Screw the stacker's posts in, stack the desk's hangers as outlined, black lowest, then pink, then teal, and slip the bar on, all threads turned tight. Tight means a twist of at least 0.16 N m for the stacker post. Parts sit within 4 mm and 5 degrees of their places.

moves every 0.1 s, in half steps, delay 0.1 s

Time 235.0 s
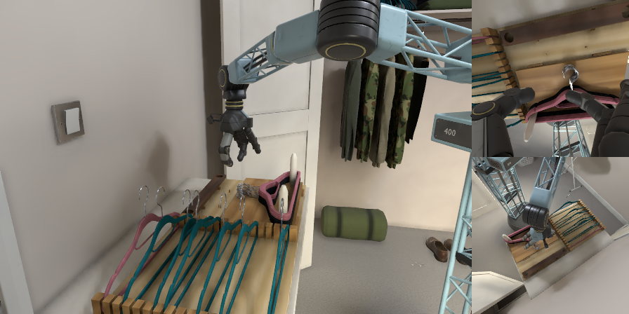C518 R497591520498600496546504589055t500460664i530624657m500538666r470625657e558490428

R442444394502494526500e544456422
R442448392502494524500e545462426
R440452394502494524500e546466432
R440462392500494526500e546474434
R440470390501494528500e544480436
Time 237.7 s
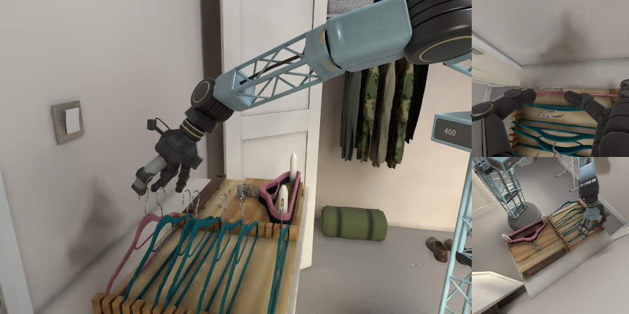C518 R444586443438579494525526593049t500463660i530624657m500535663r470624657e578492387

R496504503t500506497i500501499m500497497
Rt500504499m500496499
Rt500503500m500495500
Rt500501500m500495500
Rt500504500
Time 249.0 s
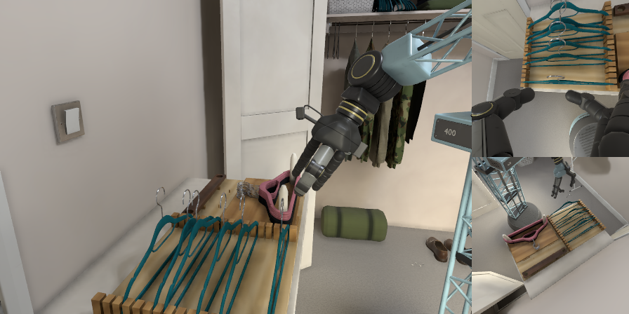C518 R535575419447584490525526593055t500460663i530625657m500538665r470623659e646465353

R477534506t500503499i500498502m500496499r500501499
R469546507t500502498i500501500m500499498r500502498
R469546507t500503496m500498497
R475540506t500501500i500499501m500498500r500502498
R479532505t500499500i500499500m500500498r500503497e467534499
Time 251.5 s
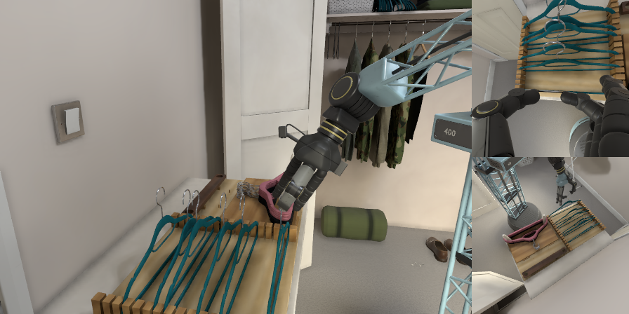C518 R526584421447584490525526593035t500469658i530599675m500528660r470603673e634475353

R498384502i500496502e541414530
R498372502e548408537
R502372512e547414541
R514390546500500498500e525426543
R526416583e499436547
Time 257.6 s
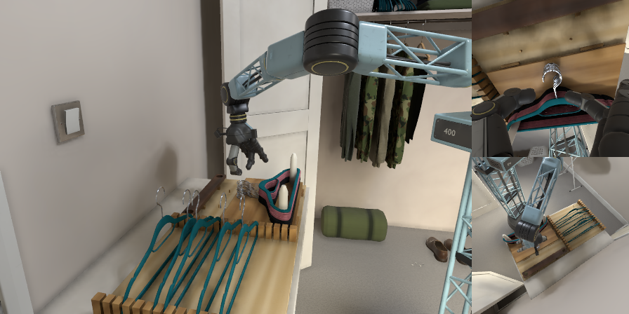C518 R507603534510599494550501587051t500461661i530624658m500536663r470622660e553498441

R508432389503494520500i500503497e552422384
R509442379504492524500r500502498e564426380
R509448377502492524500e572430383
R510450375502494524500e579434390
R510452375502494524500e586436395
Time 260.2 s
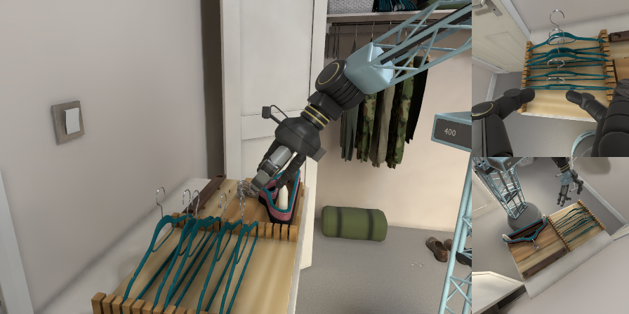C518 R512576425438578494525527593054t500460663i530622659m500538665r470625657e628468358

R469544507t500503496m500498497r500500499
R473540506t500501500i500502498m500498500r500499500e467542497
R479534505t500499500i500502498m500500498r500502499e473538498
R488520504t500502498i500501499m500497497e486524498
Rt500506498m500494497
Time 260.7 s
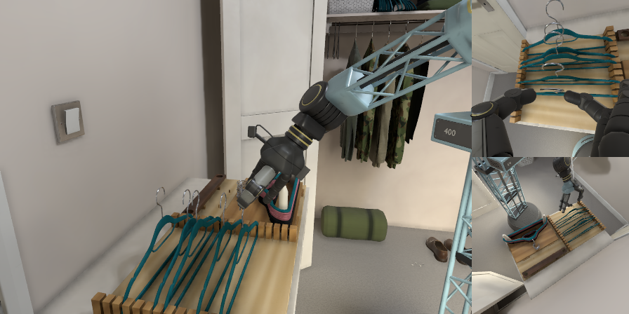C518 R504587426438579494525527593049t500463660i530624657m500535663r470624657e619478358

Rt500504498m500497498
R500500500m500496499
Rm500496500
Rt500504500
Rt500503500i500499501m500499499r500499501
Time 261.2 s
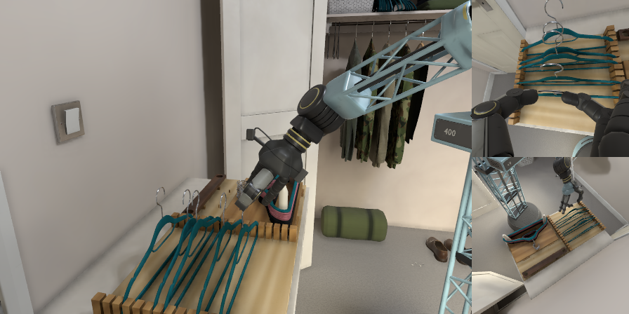C518 R504588427438578494525527593039t500467657i530625657m500529660r470625657e618479358

Rt500505499i500495504m500495498r500497503
Rt500507498i500493506m500491496r500493506
Ri500492506r500491508
Ri500492506m500490496r500492506
Ri500492506r500492506
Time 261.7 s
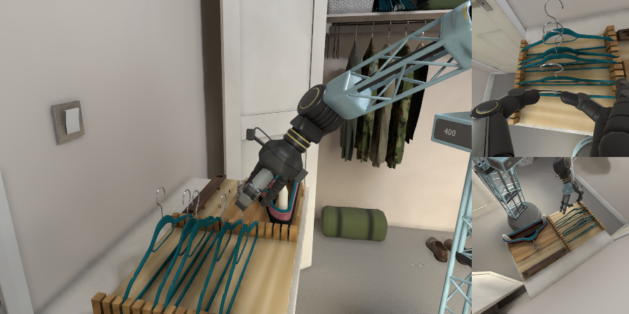C518 R504588427438578494525527593035t500469658i530618662m500528660r470619662e618479358

Rt500507497i500492505r500494505
Ri500492505
Ri500492505r500499500
Ri500492505r500498501
R500496500i500492504r500495503
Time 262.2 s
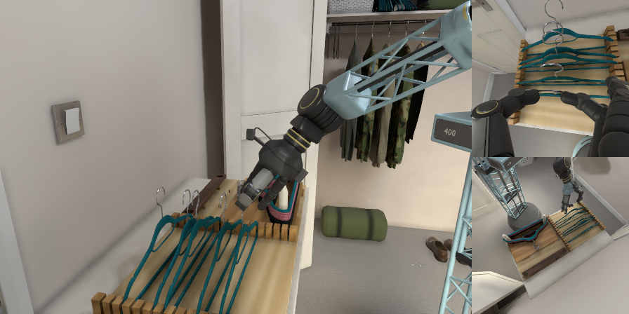C518 R504588427438578494525527593035t500469658i530606670m500528660r470608670e618479358

R500472500i500492504r500494503
R500442500
R500410502i500496502r500496502e526424522
R500392502r500495502e535414527
R498378502e542408532
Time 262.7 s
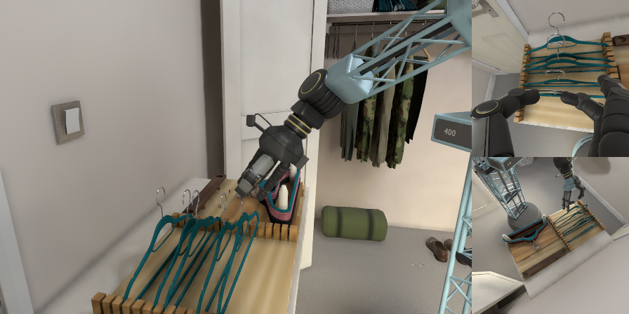C518 R504577427438578494525527593035t500469658i530596676m500528660r470601673e622470360

R501376508r500496502e544408535
R518388534500498498500r500497501e535414541
R534408559499498496500e524422547
R553444589499498494500e504438548
R564478607499498492500e484452551
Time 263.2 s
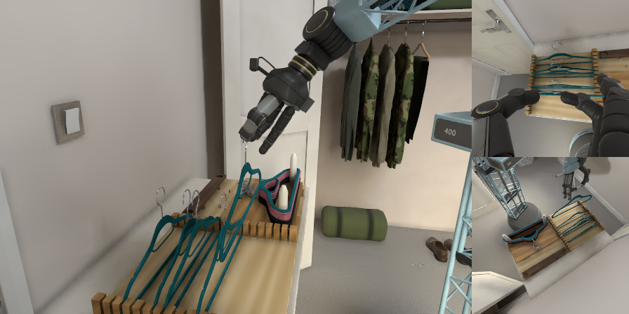C518 R508548433439579493524526593035t500469658i530595676m500528660r470595676e632447370

R569498616497498492500e468460554
R570502618497498492500e463462557
R572500618499498492500e459464561
R571500616499498492500e456466566
R569500616499498492500e453468570
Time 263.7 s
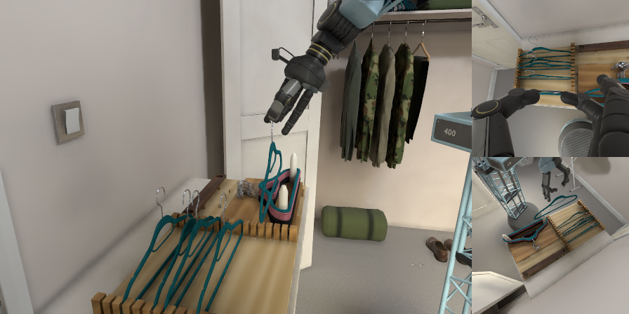C518 R526545462444582491524527593035t500469658i530595676m500528660r470594676e625435384

R570500618499498492500e450472577
R572500618499498492500e448474581
R571500616499500492500e449476585
R566502609499500492500e451480587
R559504602499498492500e451488585
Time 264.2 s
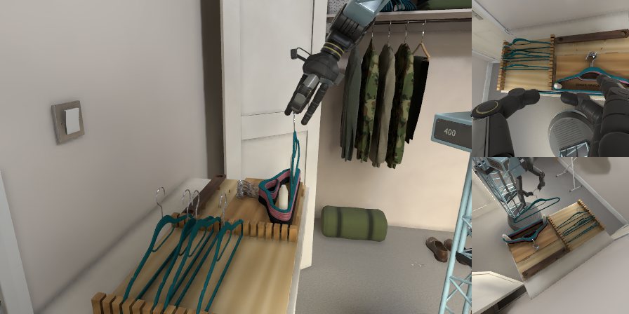C518 R545545492449585488524527593035t500469658i530595676m500528660r470594676e612427406

R548514594e430520566
R536528585501500496500e412544555
R520538576e426532567
R497536569e450514577
R471528561499502496500
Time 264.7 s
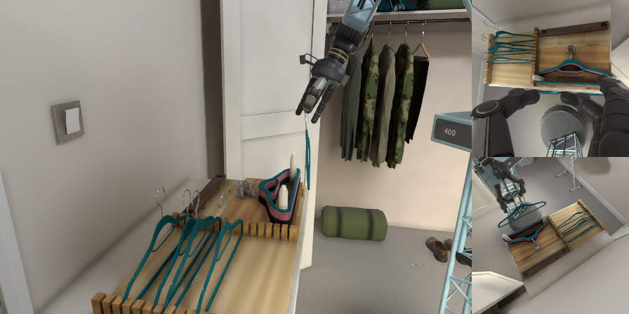C518 R556550516452587487524527593035t500469658i530595676m500528660r470594676e594431425

R438520542498502486500
R411514527496504476500e444558505
R398516523495506468500e433576499
R396526523494508464500e427588510
R399540524495508466500e426594520
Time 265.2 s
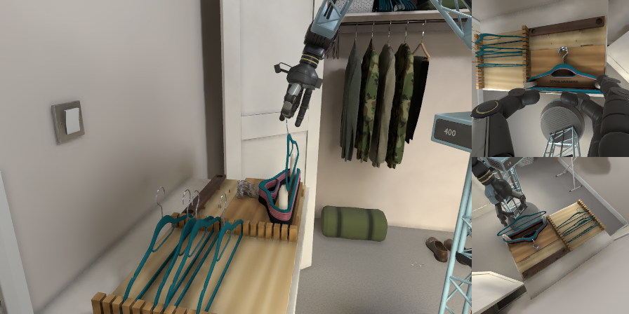C518 R540556527466593485531526592035t500469658i530595676m500528660r470594676e580443434

R407554523497508470500e433594527
R418566521500508476500m500491497e441592526
R428578518503508481500e447592525
R439588512503508483500e455590520
R453594510506506485500e460588517
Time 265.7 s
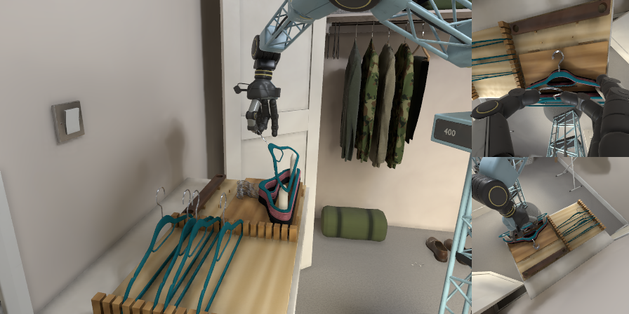C518 R517571533492598485544518588035t500470658i530595676m500528660r470594676e562468441

R467600507506504487500e466588514
R477602506504504489500e472584513
R482600503505504493500e479574507
R486590504507502495500e484564503
R490580502507502493500t500507497m500489496e488560500
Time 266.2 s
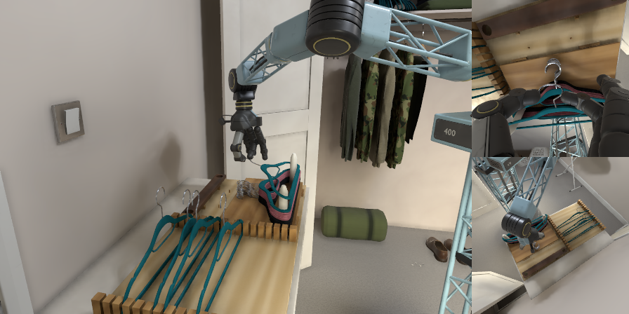C518 R508598536504599488549508587035t500470658i530595676m500529661r470594676e554491445

R492568499505502491500e490556502
R494556501505500493500e492546501
R498540500503500495500e494536501
R498520498e498520498
R500506500e500504500
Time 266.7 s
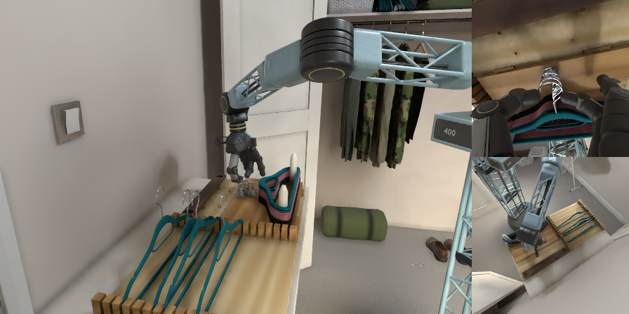C518 R507615536511599493550500587034t500470658i530595676m500528660r470594676e551505446

Re502496498
hold
R500500500500500500500m500491497
Rt500506497m500492498
Rt500503499m500497499
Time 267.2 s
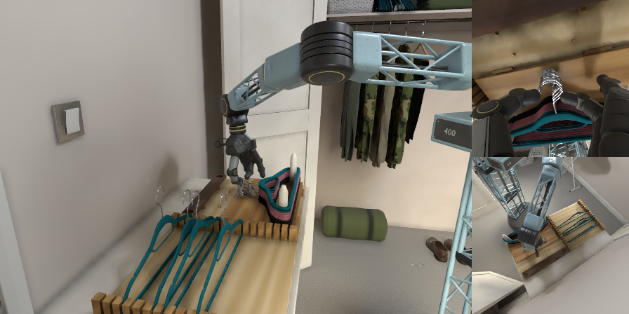C518 R506616536511599493550500586034t500470658i530595676m500528660r470594676e551506445

Rt500499500m500501500
hold
Rt500499500
Rt500498500m500502500
Rt500497500m500503500
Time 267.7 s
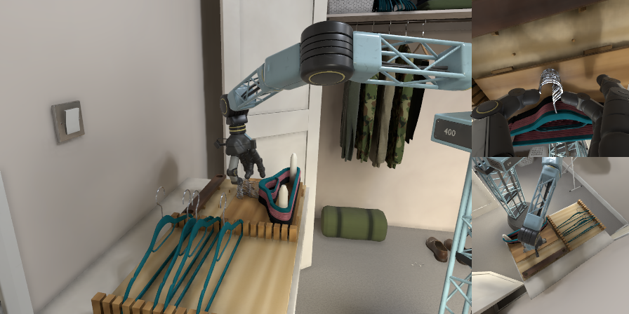C518 R506616536511599493550500586036t500469658i530595676m500529660r470594676e551506445

Rt500495500i500507497m500505500r500507497
Ri500517491r500516491
Ri500517490m500502500r500517491
Ri500516489r500516490
Ri500514489r500513490
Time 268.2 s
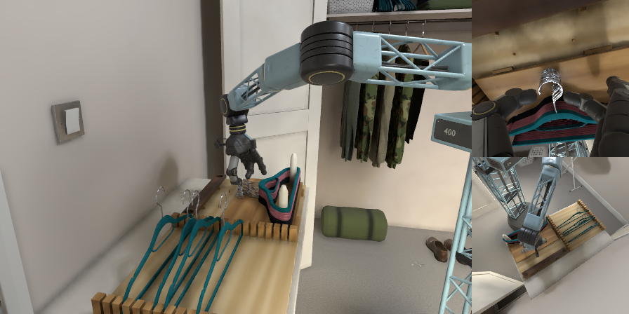C518 R506616536511599493550500586045t500465658i530611668m500533660r470611668e551506445

R500498500t500498501i500511492m500502501r500511491
R500478500i500507495
R500452498
R500422490500500502500t500497503i500501499m500503504r500502498
R500404476501498504500t500498502m500501502e517438465
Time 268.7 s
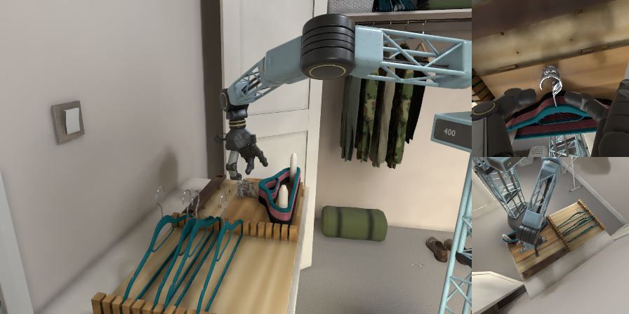C518 R506609536511599493550500586049t500463659i530624658m500535661r470623658e551502445

R499402445502496510500t500498502m500502503e528430433
R498418413503494518500i500502498e539426405
R498434389504492522500e551424390
R497446381504492524500e561428387
R497452379504494524500i500503497e569432390
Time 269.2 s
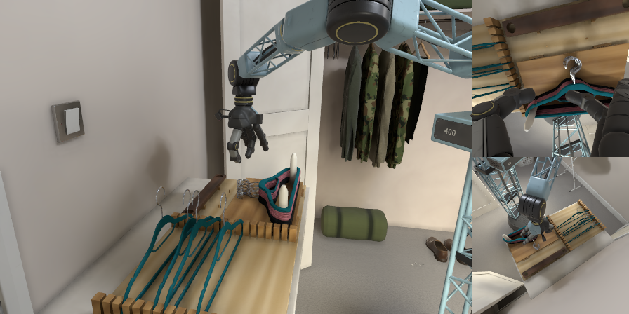C518 R506587516497600496545505589054t500461662i530623659m500538665r470624657e560483426

R498452377502494524500e575436397
R498454375502494524500t500499501e581440402
R498456377502494526500e584446407
R496464377500494526500e587454413
R498472377500494526500e587462421
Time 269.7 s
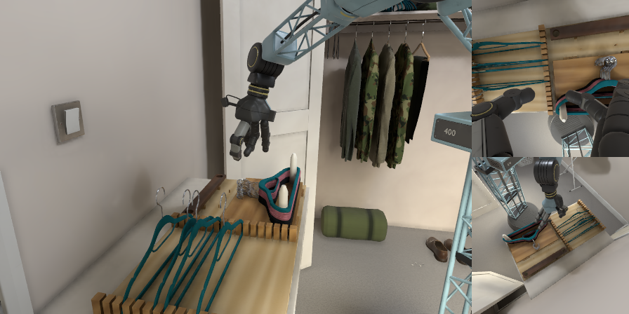C518 R504575483473596498538513591054t500460663i530622659m500538665r470624657e581467398

R498484375500494524500e587472423
R496492375500496524500e585480427
R496502377498496527500e582494430
R497508379498496527500e578506431
R498512385498496525500e572516434
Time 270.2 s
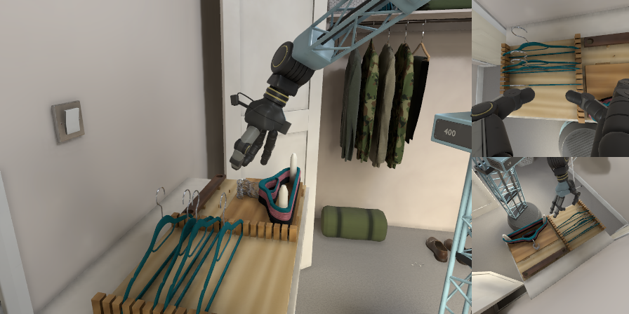C518 R503573451452588496530521593055t500460663i530622659m500538665r470624657e603460378

R499514393498498523500e567524439
R499512419499498516500e553526451
R499508443498498512500
R499506470
hold
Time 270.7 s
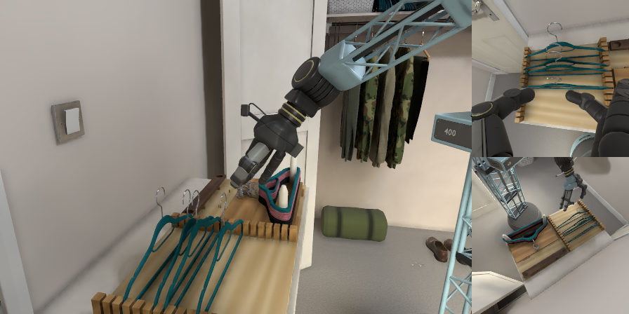C518 R502575428439579494525526593055t500460663i530622659m500538665r470624657e619465364

R500500498500500502500
hold
hold
hold
hold
R488516502t500501500i500502498m500499500
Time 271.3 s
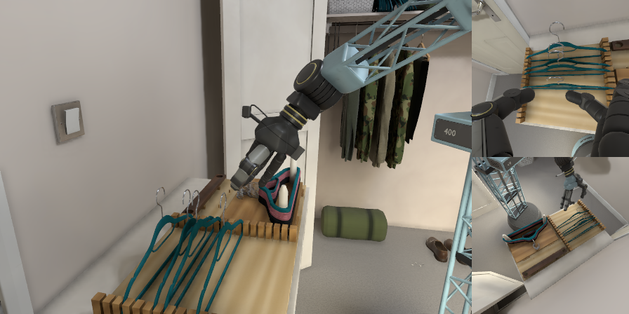C518 R502575428438578494524527593055t500460663i530622659m500538665r470624657e620466363

R476534504t500503499i500501499m500495499r500498502
R467546507t500502498i500502498m500499498r500501500
R469546509m500499500r500501500e464542500
R473538506t500502499i500502498m500497499r500497503e468542501
R479532505t500501497i500504497m500499496r500499501e476534500
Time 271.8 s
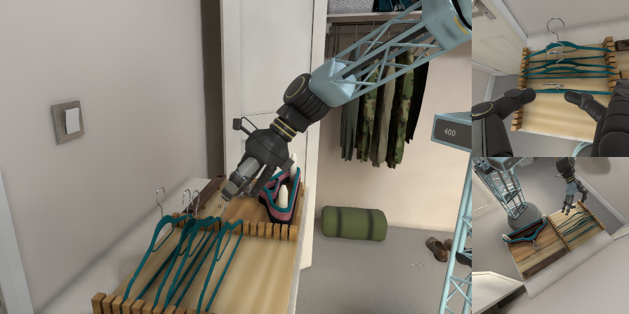C518 R496584429438578494524527593050t500462661i530621660m500536664r470626656e613474363

R486520504t500504497m500496496e486520500
Rt500507498r500502498e492510501
Rt500503499m500497499
Rm500495500
Rt500502500m500495500
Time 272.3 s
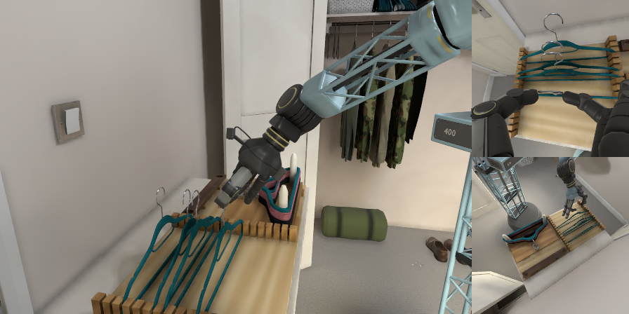C518 R493588430438578494524527593040t500468658i530624657m500531660r470623659e609479363

Rt500502500m500499499
Rt500505499i500497502m500497498r500501499
Rt500506498i500493506m500494497r500498502
Rt500507498i500492506m500490497r500494505
Ri500492506r500492506
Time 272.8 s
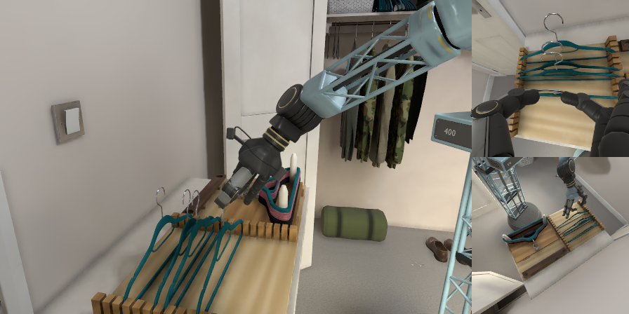C518 R493588430438578494524527593036t500469658i530621659m500528660r470621661e609479363

Ri500492506m500490496r500492506
Ri500492505r500494504
Ri500492505r500498501
Ri500492505
Ri500492505r500503498
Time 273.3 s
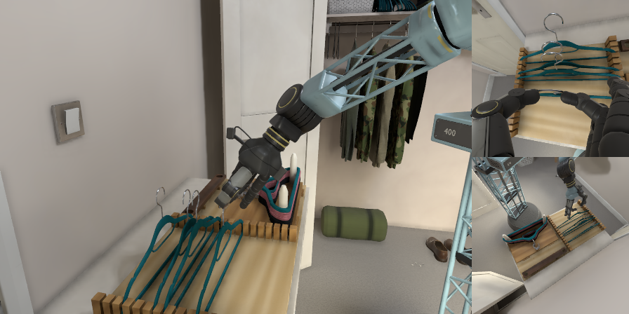C518 R493588430438578494524527593035t500469658i530609668m500528660r470606672e609479363

Ri500492505
R500496500i500491504r500504497
R500472500
R500442500
R500410500e527430518
